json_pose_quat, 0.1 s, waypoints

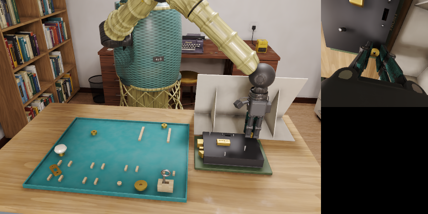R 763 237 80, 1 1 -100, -92 40 0, 21. Base. Camera 1492 -305 641, -85 21 -48, 24 97 0
{"arm": {"position": [0.763, 0.237, 0.080], "rotation": [0.004, -0.549, 0.836, 0.001], "gripper": 0.021}, "base": [0.000, 0.000, 0.000]}

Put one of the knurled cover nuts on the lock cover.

{"arm": {"position": [0.763, 0.236, 0.080], "rotation": [0.003, -0.552, 0.834, -0.001], "gripper": 0.000}, "base": [0.001, 0.000, 0.000]}
